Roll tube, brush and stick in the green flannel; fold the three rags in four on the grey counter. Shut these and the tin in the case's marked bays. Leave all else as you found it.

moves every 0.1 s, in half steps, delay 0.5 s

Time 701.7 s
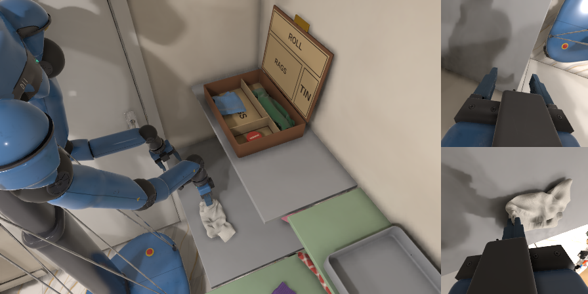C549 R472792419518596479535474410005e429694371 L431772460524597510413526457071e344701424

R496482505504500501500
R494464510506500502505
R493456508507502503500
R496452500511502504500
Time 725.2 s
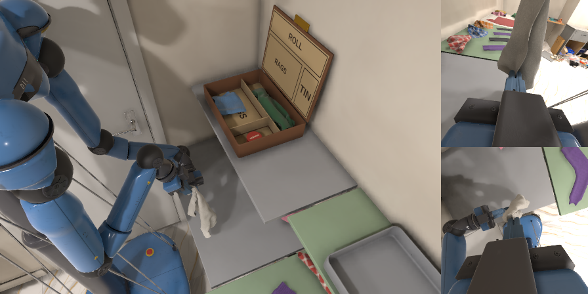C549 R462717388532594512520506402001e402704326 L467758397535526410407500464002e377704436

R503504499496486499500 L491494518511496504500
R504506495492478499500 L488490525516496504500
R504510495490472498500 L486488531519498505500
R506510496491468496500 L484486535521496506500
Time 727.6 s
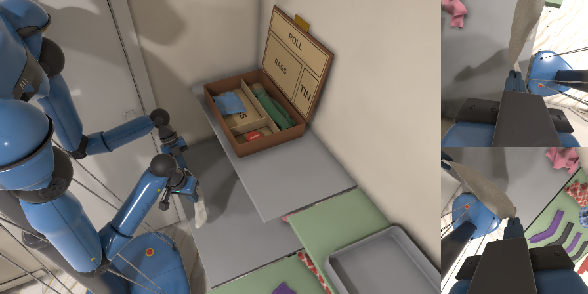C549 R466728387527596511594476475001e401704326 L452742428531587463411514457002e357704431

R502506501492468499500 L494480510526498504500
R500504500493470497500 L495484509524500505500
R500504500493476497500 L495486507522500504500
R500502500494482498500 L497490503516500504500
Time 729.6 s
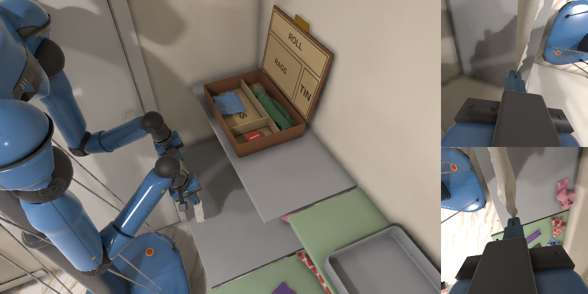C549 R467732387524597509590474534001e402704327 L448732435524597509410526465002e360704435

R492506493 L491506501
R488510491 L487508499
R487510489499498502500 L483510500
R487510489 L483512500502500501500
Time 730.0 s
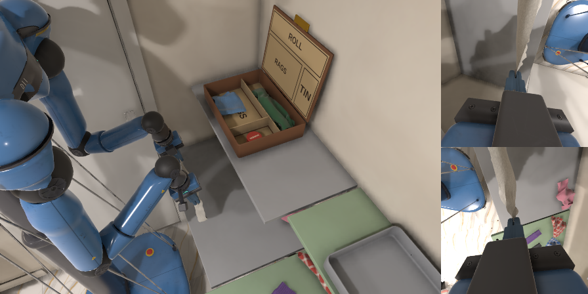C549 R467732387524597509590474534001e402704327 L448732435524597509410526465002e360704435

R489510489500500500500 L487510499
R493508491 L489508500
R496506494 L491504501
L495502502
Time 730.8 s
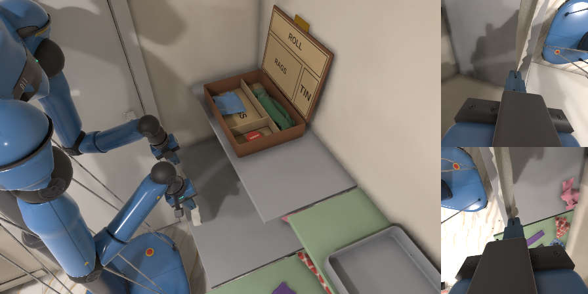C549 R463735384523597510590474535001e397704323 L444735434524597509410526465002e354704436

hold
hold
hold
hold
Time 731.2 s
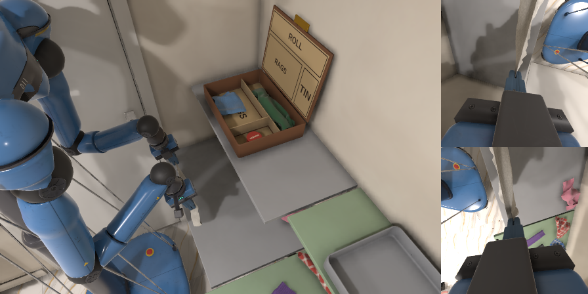C549 R463736384523597510590474535001e397703322 L443736434524597509410526465002e354704436

hold
R514500501499500497500 L512498507501498496500
R529500507500500494500 L529498513503498493500
R544502513502500490500 L544500519505500491500
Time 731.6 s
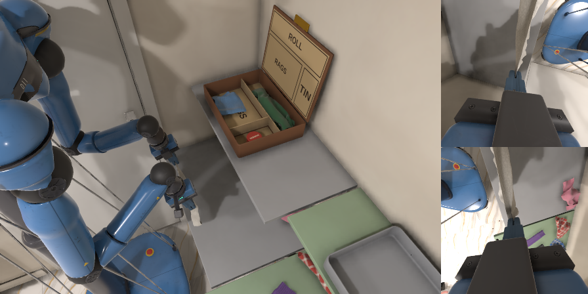C549 R463736384523597510590474535001e397703322 L443736434524597509410526465002e354704436

R556504517501502487500 L553502523506500490500
R559504519501502487500 L557504524504500489500
R559504521502500488500 L557504524505500487500
R559506521503500486500 L557504524507500488500
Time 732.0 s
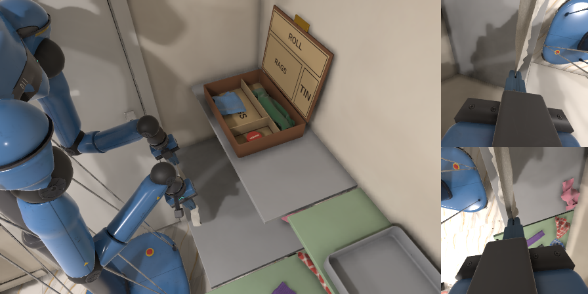C549 R464736384524596511590474535001e398704323 L444736435525596510410527465002e354704436

R559508519503500486500 L555506524507500488500
R559510519502500488500 L557508524504500489500
R559514521502500488500 L559514525504500489500
R556520517502502488500 L555518524506498490500
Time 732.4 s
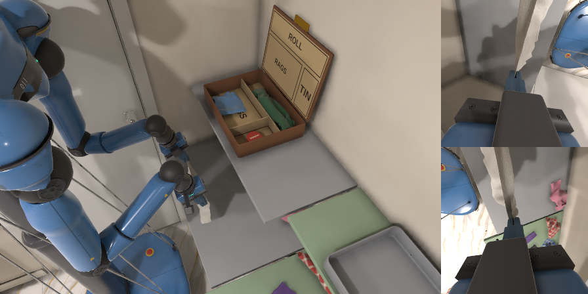C549 R475736388531594512588466534001e402704328 L455736438532594512412534466002e360704435

R550524515504502489500 L545524522506498490500
R538536513503500493500 L534534517503500493500
R525546508500500496500 L523544513
R501550496497500501500 L501550503500500500500
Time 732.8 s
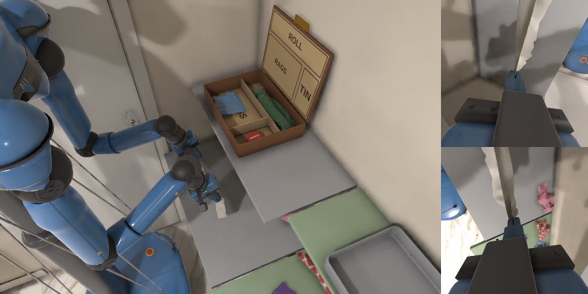C549 R487738393539591515584458533001e407705333 L468738443540590515416543467002e367705434

R479550488496500505500 L479550494498500506500
R466548483496502509500 L463546490498500510500
R460546480496502511500 L456544485498500512500
R457544479493500512500 L455544484495500513500
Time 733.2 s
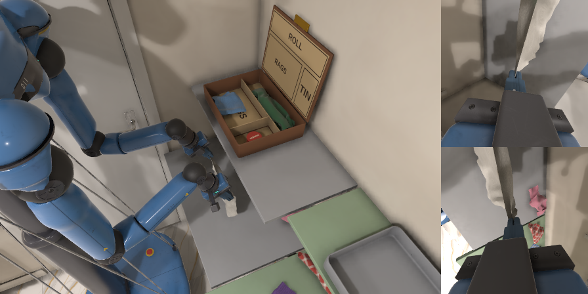C549 R497744397545587518582452532001e410705336 L478744447545587518419549468002e372705434

R455542478493500512500 L454542486495498513500
R455540478493500512500 L454538486495498513500
R453540477492500514500 L450538485496500516500
R453538477492502514500 L451538483496500516500
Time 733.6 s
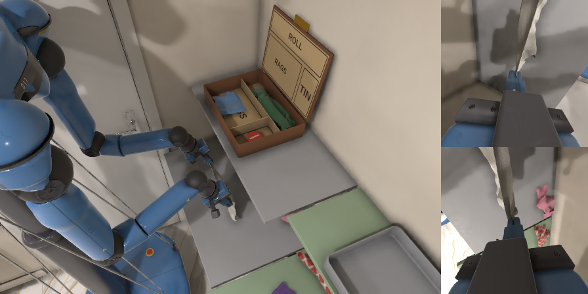C549 R494755396542589516583455532001e409705335 L475755446542589517417546468002e370705434

R453536477493502512500 L451536483495500513500
R453538477493500512500 L450536485495500513500
R452538479493500512500 L450536485497500514500
R451536477494500510500 L450536485498500512500
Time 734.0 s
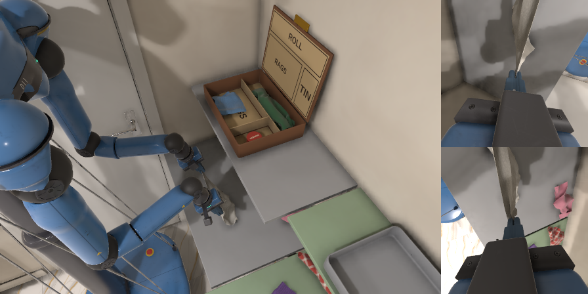C549 R485764392534593513587464534001e405705332 L466764443534593513413536466002e366705434

R451534477496500511500 L451536483496500511500
R451534477495500513500 L449534482495500513500
R451532477493500512500 L446530483495500513500
R449530478495500509500 L446528483498500510500
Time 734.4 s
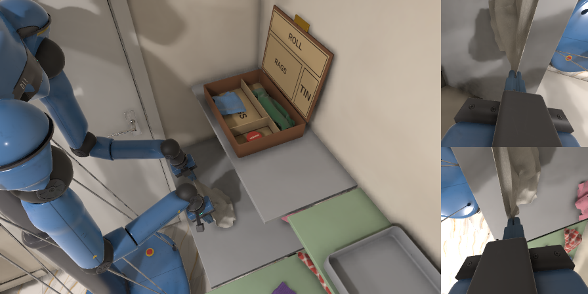C549 R475772388524597509590474535001e402705329 L455772439525596509410527465002e362705434

R449526476495500507500 L449526482499500508500
R453522477496500505500 L451522483498500506500
R459518480496500505500 L456518487498500506500
R468514483 L467514491
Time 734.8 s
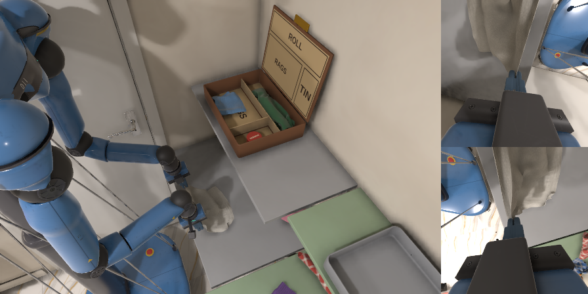C549 R464779384516599506592483536001e399704325 L445779434516598506408518464002e357704435

R479510488497500503500 L477510493500500504500
R488506491 L486504497
hold
L497500503
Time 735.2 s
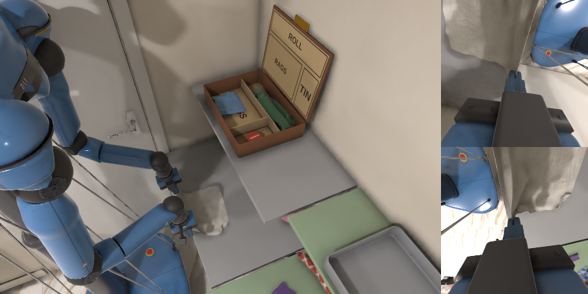C549 R454785380511599504593489536001e396703321 L435785430511599504407512464002e352703436

hold
hold
hold
R506492500499502502500 L507492505499500502500
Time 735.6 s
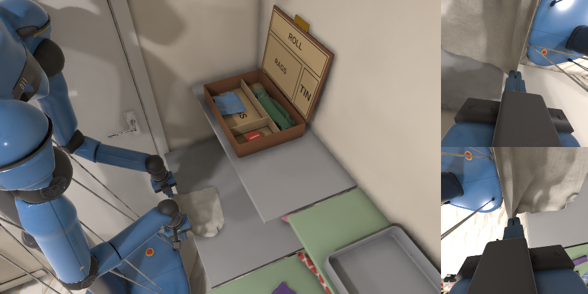C549 R449787378509600503593491536001e395703318 L430787428509600504407510464002e349703437

R514484503499504502500 L517484507499502502500
R521478508497506501500 L528476511500506504500
R524474509497506501500 L534474513500506504500
R528478511499506504500 L540476513499506504500
R530484512499508504500 L542482514499508504500
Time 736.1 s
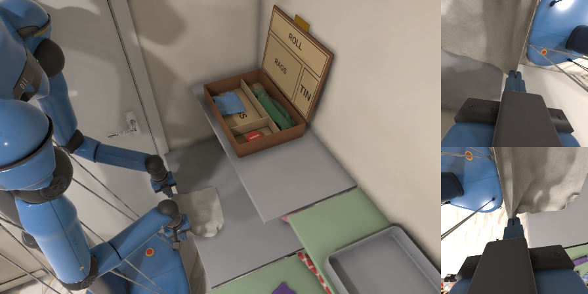C549 R448787378509600503593491536001e395703318 L429787428509600504407510464002e349703437

R532488510499508504500 L544488515500508504500
R534490511499506502500 L545490516501506503500
R534492511499506502500 L545492516499506502500
R533496509499506504500 L546496514499506504500
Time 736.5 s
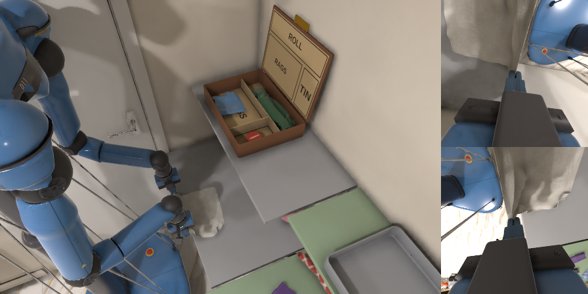C549 R452782380507600502594492533001e396703321 L435782430507600503406508467002e354704436

R535500509499506504500 L546500514499506504500
R535504509497506503500 L544502513499506504500
R536510507497506503500 L544510513499506504500
R536516507499506502500 L545516511499506502500
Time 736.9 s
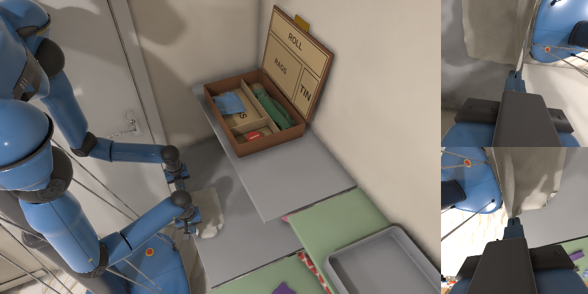C549 R459779382505600502596495528001e401704327 L444779433505600502404505472002e363705434

R534520507499506502500 L543520510501506503500
R532522506499504502500 L539522509501504503500
R529526507499504502500 L535526509499504502500
R526530506 L533528509
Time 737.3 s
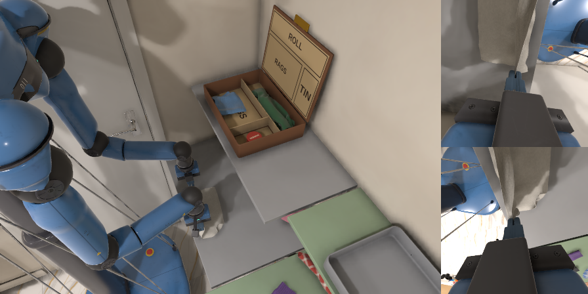C549 R467779385502600500597498523001e407705333 L454779436502600501403502476002e375705434

R522530504500502500500 L529530507500502500500
R518528503500502500500 L523528507
R512522502498502499500 L516522504501502498500
R508516501498502499500 L510516502
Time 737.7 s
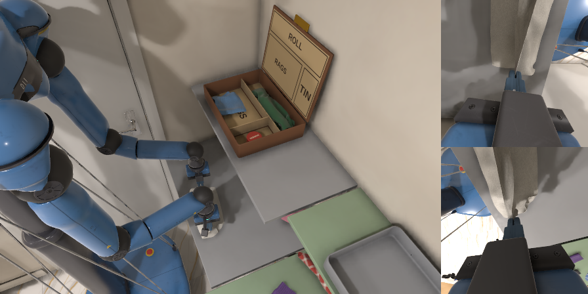C549 R475784386500600500598500519001e414705338 L464784438500600500402500480002e387703435

R504508500 L502508501500502500500
hold
R498500499
hold
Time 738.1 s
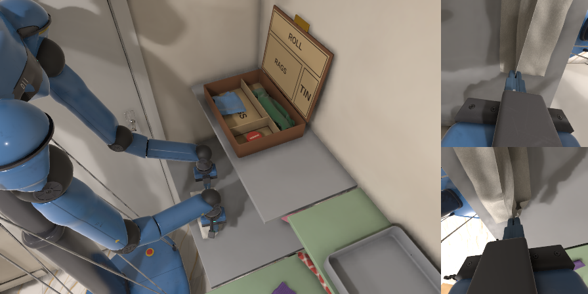C549 R480790388500600500599500517001e420704343 L470791440499600500402499482002e397700436

R498500499500500500500
hold
R501500498500500500520 L502500501500500500520
R504500500 L506502502
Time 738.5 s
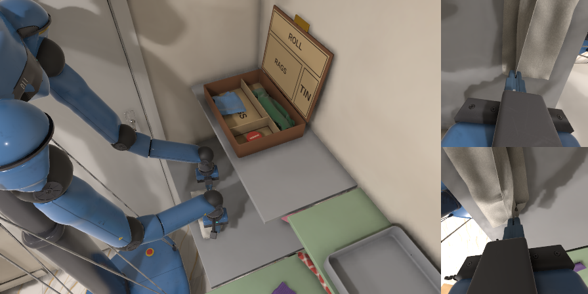C549 R481793388500600499599500516001e422703344 L472793440500600500401500483002e400699436

R508502501500500500528 L509502504500500500528
R512500502501500498500 L512500502501500498500
R514498503503500497500 L514498503501500496500
R516498504503500497500 L516496502501500496500
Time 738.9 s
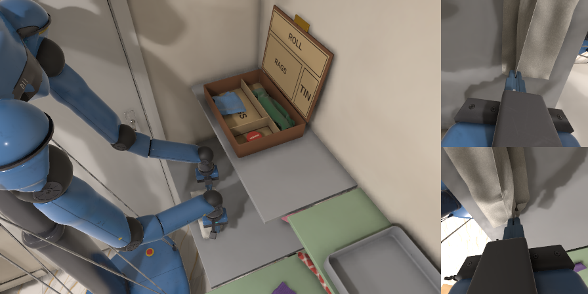C549 R481793388500600500599500516001e422703344 L472793440500600500401500483002e400699436

R516496504501500496500 L516496502501500496500
R510496502 L510498502
R504498501501500498500 L502500501501500498500
hold
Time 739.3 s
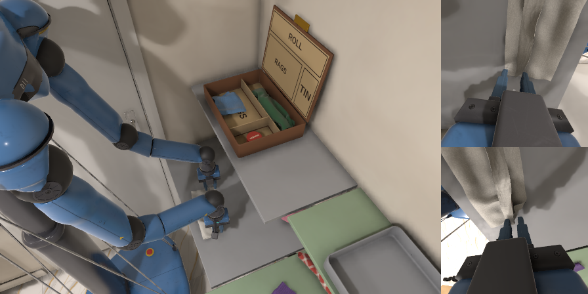C549 R483793388501600500599499517023e423703345 L474793441501600500401501483030e402699436

hold
hold
hold
R500484494501504498506 L495482502501494498506
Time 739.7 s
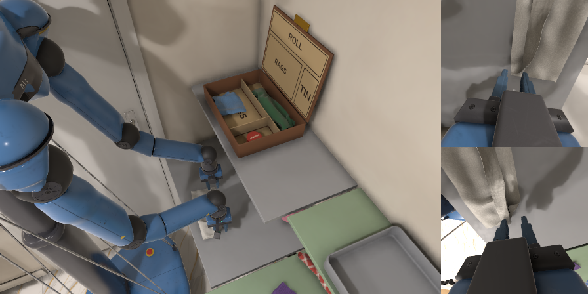C549 R485792389503600501599497517029e424703345 L477793441503600501402503483030e404698436

R501466487501508498511 L488466504501486496511
R498460484501510498500 L479460505501478496500
R496464481501514498506 L474462505500472496512
R495470481501516498500 L477470504499468497500
R495476481500514500500 L479476505498466499500
